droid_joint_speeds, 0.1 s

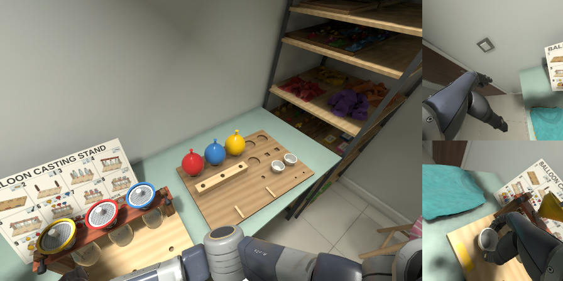R joints -51 45 -60 61 9 -63 52, 218 337 883, 0 0 -100, 58 82 0, 52, tips 15 12 124, 24 80 125, 6 78 125, -10 43 56, -22 42 51. L joints 50 95 64 84 -54 -107 -68, 161 684 1244, 0 -1 -100, -60 -80 0, 96, tips 15 12 123, 21 -106 124, 4 -106 125, -13 -107 122, -28 -104 102. Torso joints 683. Base. Camera 113 -7 1547, 71 -10 -70, -13 -99 0

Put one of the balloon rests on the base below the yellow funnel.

[0.04, -0.07, -0.04, 0.01, -0.10, 0.07, 0.04, 0.61, 0.000, 0.000, 0.000, 0.000, 0.000, 0.000, 0.000, 0.000, 0.000, 0.000, 0.000, 0.000, 0.000, 0.000, 0.000, 0.00, 0.00, 0.00, 0.00, 0.00, 0.00, 0.00, 0.00, 0.000, 0.000, 0.000, 0.000, 0.000, 0.000, 0.000, 0.000, 0.000, 0.000, 0.000, 0.000, 0.000, 0.000, 0.000, -0.001, 0.000, 0.000, 0.00]
